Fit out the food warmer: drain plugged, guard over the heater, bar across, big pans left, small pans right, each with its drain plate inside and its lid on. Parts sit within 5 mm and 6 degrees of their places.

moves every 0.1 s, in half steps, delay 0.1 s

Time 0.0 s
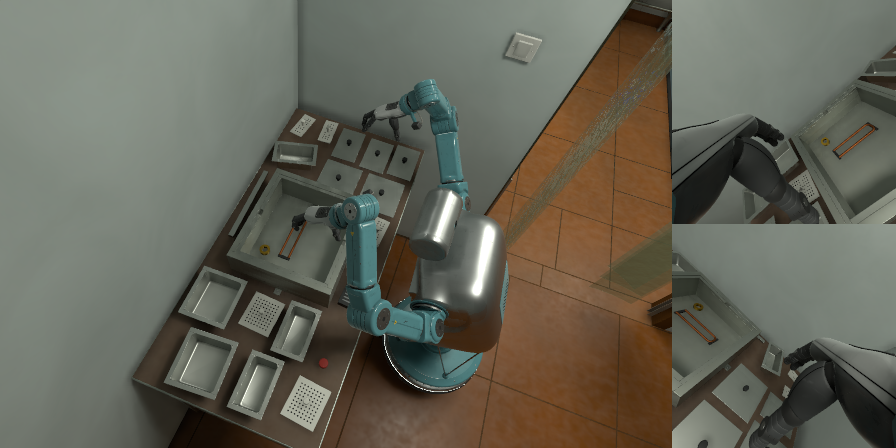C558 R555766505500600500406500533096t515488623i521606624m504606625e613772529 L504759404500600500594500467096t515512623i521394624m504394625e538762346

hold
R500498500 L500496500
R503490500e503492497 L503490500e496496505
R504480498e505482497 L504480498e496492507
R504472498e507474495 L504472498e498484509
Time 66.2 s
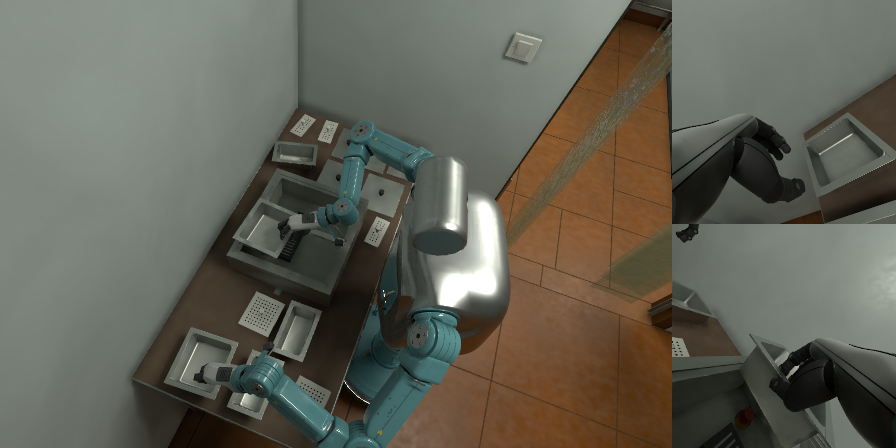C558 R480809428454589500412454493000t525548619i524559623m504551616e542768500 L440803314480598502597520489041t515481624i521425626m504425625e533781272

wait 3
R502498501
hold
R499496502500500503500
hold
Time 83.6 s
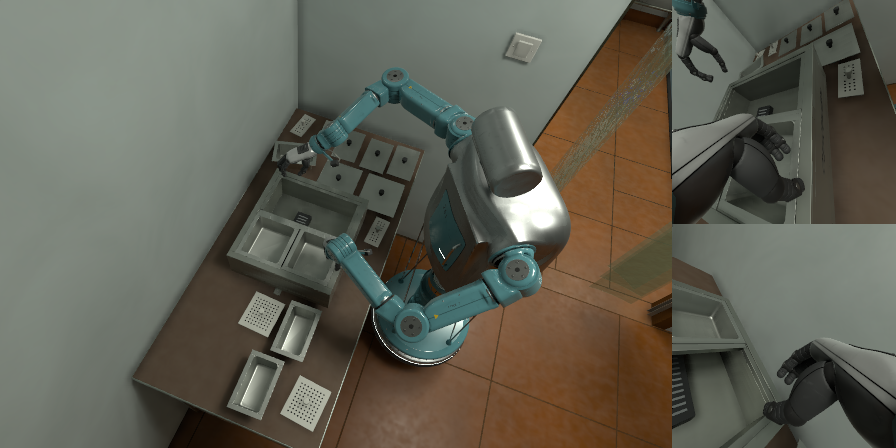C558 R481804489479598497403479484039t515520624i521574626m504574625e566749545 L519820412506598481533480408039t515480624i521426625m504427625e570779347

L497452500
L500454500
L500470500
hold
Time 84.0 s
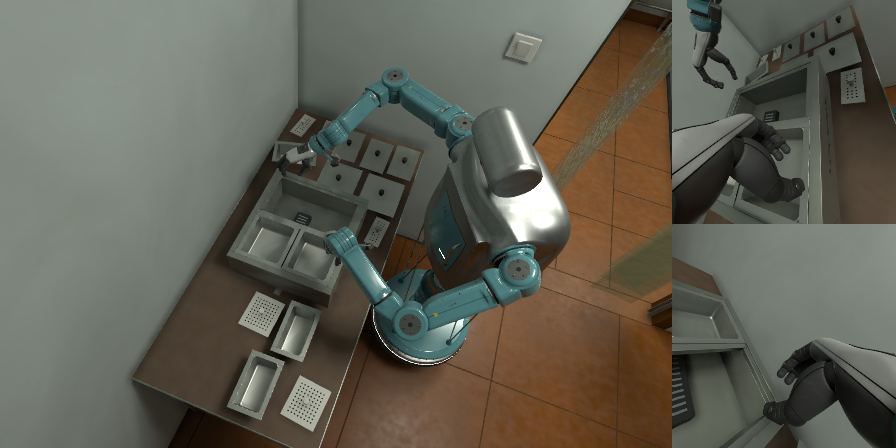C558 R481804489479598497403479484039t515520624i521574626m504574625e566749545 L518810412506598481533480408039t515480624i521426625m504427625e567775347

hold
hold
R497498500
R490494502503504503500
R478488504505508507500
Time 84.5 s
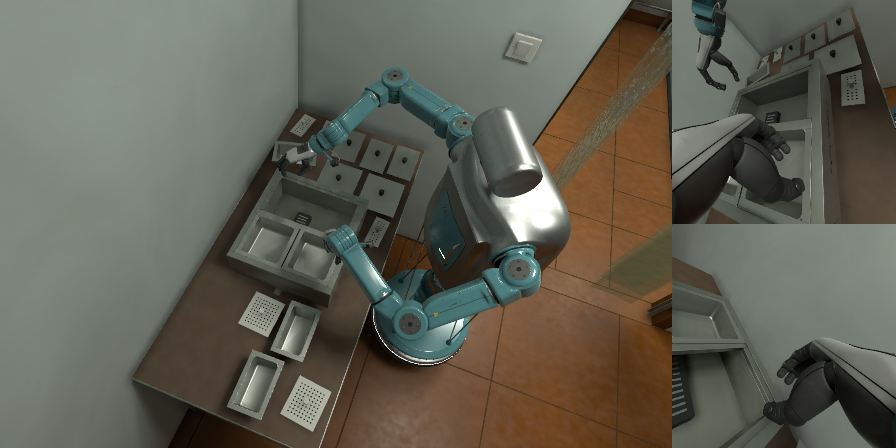C558 R480803489479598497403479485039t515520624i521574626m504574625e566749545 L518809412506598481533480408039t515480624i521426625m504427625e567775347

R464480508509514511500e483518483
R451470513511522515500e477528475
R443462519510532519500e472534468
R442458529508542521500e472540462
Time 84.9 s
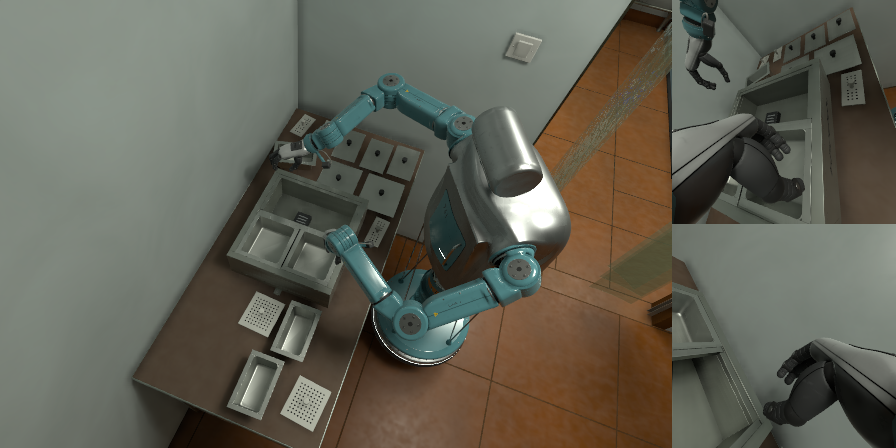C558 R472798491471596506404471495039t515520624i521574626m504574625e563752541 L518809412506598481533480408039t515480624i521426625m504427625e567775347

R448460542506550521500e472548457
R457464555500560521500e477554453
R475478568497568519500e481560452
R497496580495572514500e488564450
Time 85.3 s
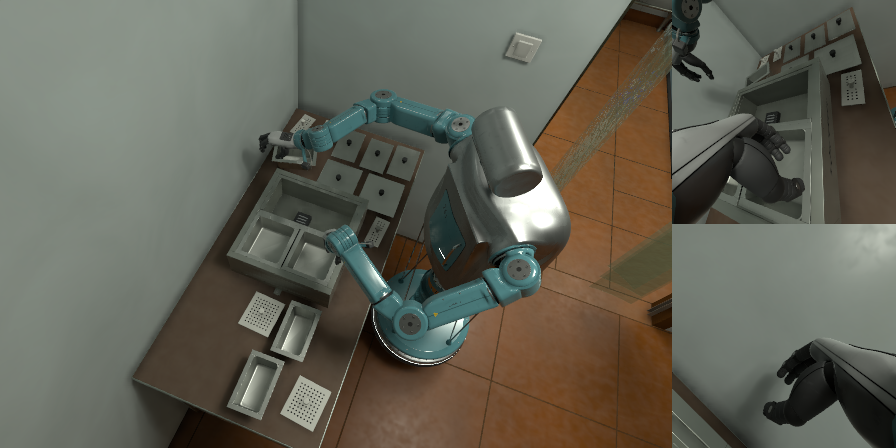C558 R461790502463591521415458531039t515520624i521574626m504574625e557762532 L518809412506598481533479408039t515480624i521426625m504427625e567775347

R519516585492576509500e495566451
R539534587490576505500e501562453
R554548579492572501500e506556457
R560552565494564498500e509548463
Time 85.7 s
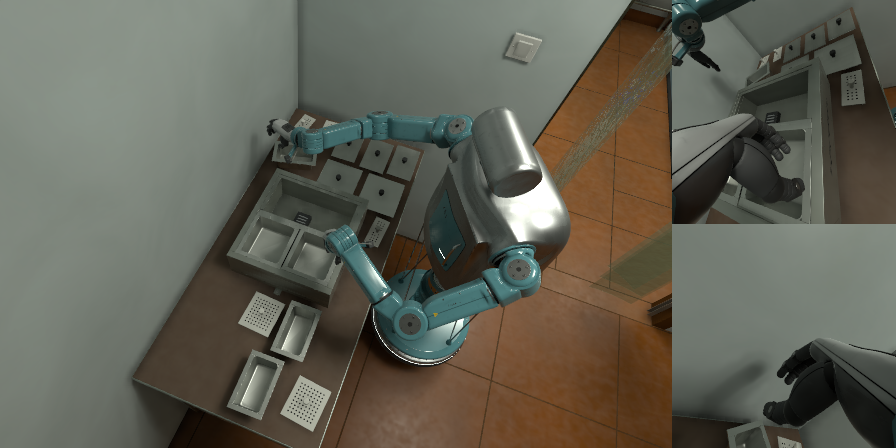C558 R467794520473591532445458572039t515520624i521574626m504574625e556775523 L518809412506598481533480408039t515480624i521426625m504427625e567775347

R559550551495554496500e509540468
R549540538497542495500e508530475
R534526522500526494500e503518484
R516512509500512497500
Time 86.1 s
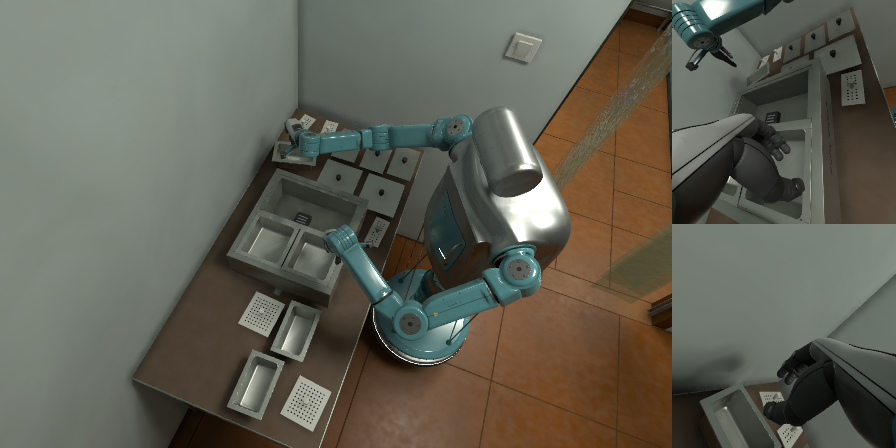C558 R478804530488593535473463589039t515520624i521574626m504574625e558783516 L518809412506598481533480408039t515480624i521426625m504427625e567775347

hold
hold
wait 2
R498524499t500499500 L497498482502492501500
R498552499 L493498462503484503500
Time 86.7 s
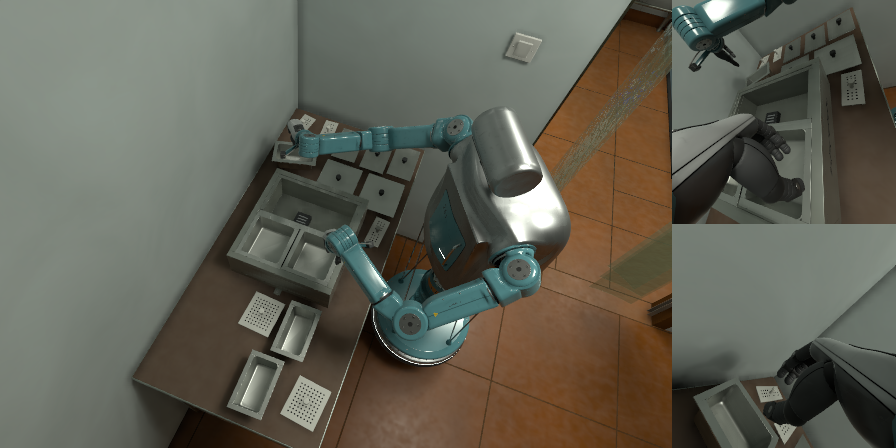C558 R480805530490593536475463589039t515520624i521574626m504574625e558784516 L518809412506598481533480408039t515480624i521426625m504427625e567775347

R500572497501500498500 L492498442506476505500
R500578500 L491496431509470505500
R500568500 L491494426509466505500
R500550500 L490494423508466507500
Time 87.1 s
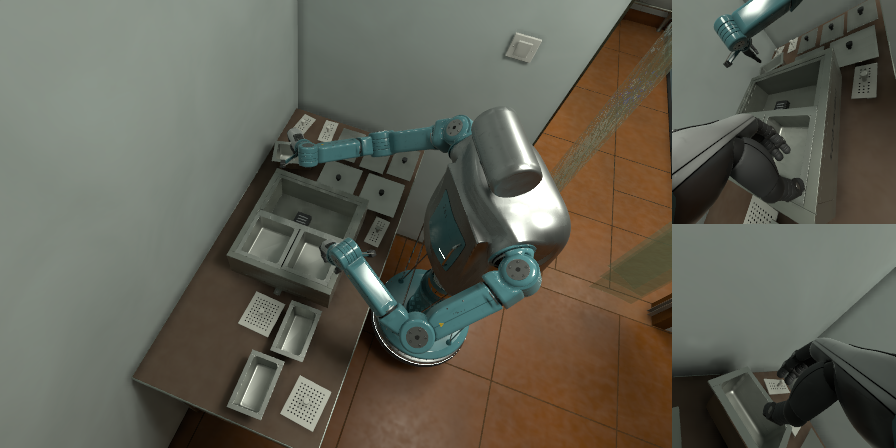C558 R479818530491593536475462589040t515519624i521574626m504574625e560789513 L517809401506599486548485414039t515480624i521426625m504427625e572777338

R500526500 L490496423508466507500
L490496423508464507500
L492496421508464507500
L490494423508466507500e542498449
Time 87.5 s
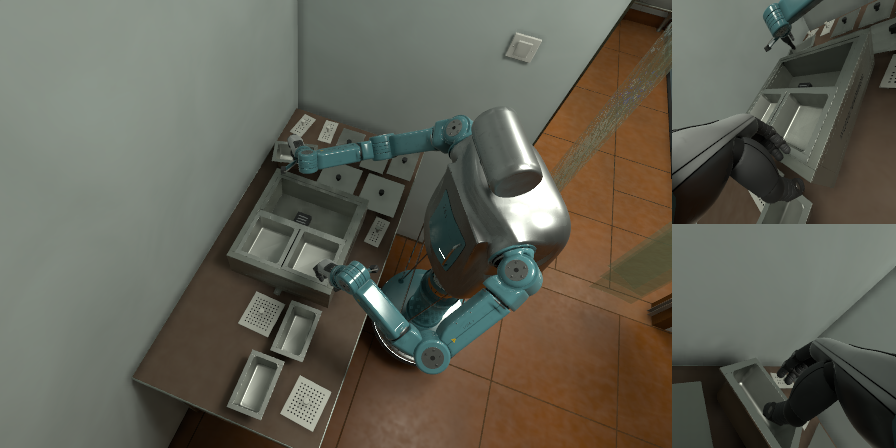C558 R479825530490593536475462589040t515519624i521574626m504574625e561790511 L515808385504600493569492428039t515480624i521426625m504427625e580779326

L490494423508466507500
L490496423508466507500
L490496423505466510500
L490496423502464510500
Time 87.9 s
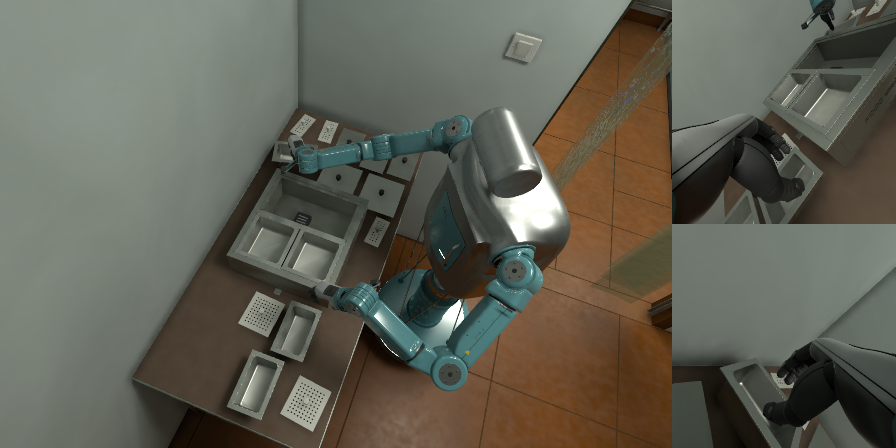C558 R479825530490593536475462589040t515519624i521574626m504574625e561791511 L512806369500600500585500448039t515480624i521426625m504427625e589779316

L492494424502464510500
L492494424502466510500
L492496424501466511500
L492496424501466511500
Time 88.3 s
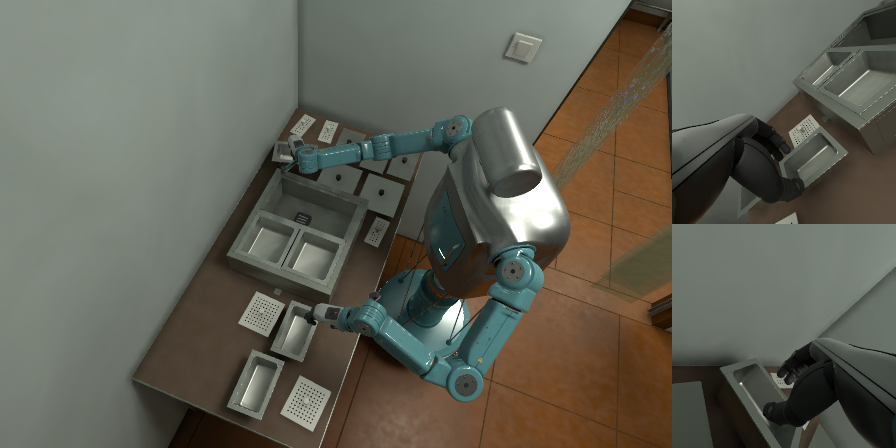C558 R479825530490593536475462589040t515519624i521574626m504574625e561791511 L510805352493600501596507471039t515480624i521426625m504427625e598778310

L491496426502466510500
L489496424502466510500
L491496428502466510500
L493496435501470508500
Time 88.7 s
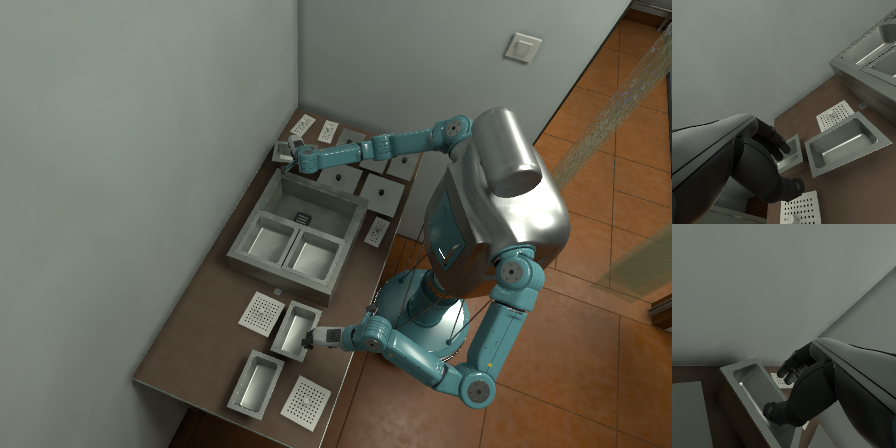C558 R479825530490593536475462589040t515519624i521574626m504574625e561791511 L508804336485599500599515496039t515480624i521426625m504427625e604778307

L495498451499476507500
L495498466500484506500
L497498482500492503500
hold
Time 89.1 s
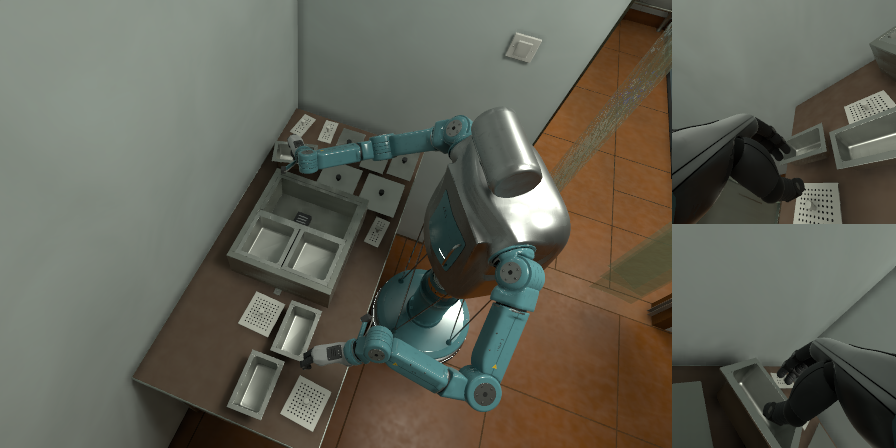C558 R479825530490593536475462589040t515519624i521574626m504574625e561791511 L507803325480598497597520514039t515480624i521426625m504427625e607778305

hold
hold
R502518501
R502536501
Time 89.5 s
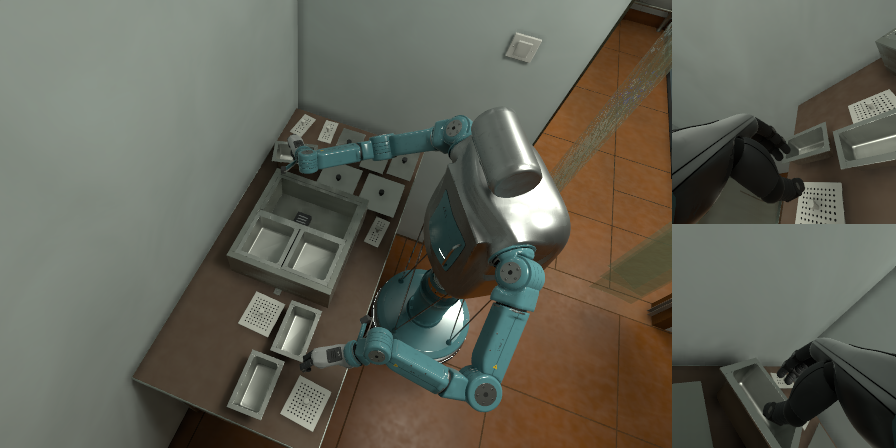C558 R479825530490593536475462589040t515519624i521574626m504574625e561791511 L507803324480598497597520515039t515480624i521426625m504427625e607778305

R502548501
R500550500
R502550501
R500546500
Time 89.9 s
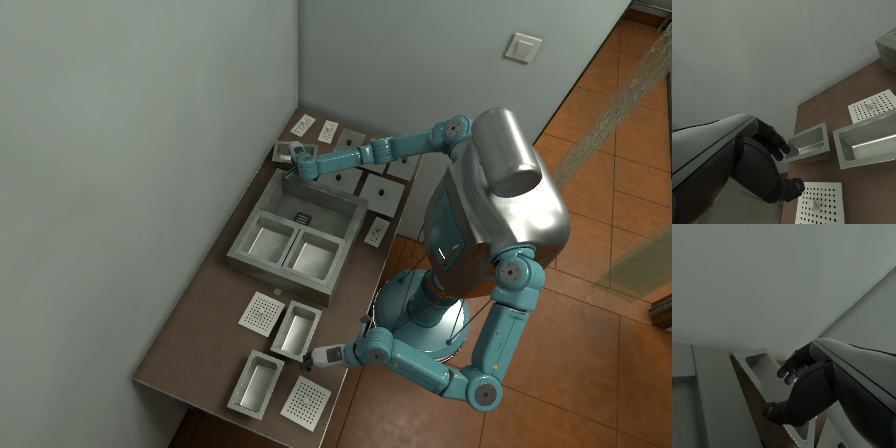C558 R480835531491593536475462589040t515519624i521574626m504574625e562792509 L507803324480598497597520515039t515480624i521426625m504427625e607778305

R500536500499500502500
R500524500
R501514498
hold
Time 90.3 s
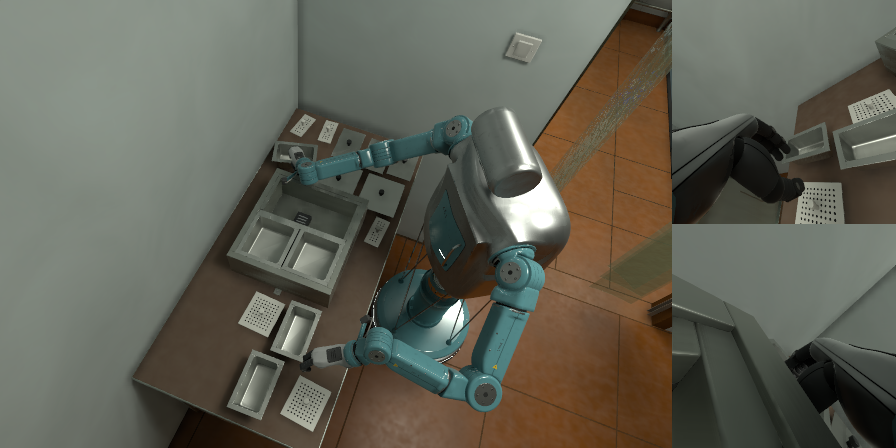C558 R480842531490593536475463589040t515519624i521574626m504574625e562794507 L507803324480598497597520515039t515480624i521426625m504427625e607778305

hold
hold
Rt500516500i500489500m500487500
Rt502528496i500479494m500480492
Rt504534490i500479493m501480491
